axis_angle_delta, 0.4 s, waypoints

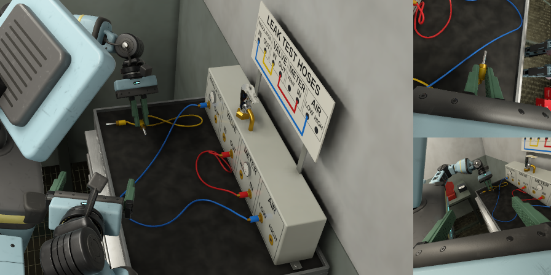R 269 -153 344, 28 91 -29, 95 -31 -5, 110. L 446 293 78, 3 -66 -75, -100 -3 -2, 14. Camera 203 -826 1072, 27 69 -67, 95 -29 9

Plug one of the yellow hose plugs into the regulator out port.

right position: 0.0 0.0 0.0
left position: 3.7 0.0 -0.1; rotation: 0.00 0.01 1.00 25.6; gripper: 0.0
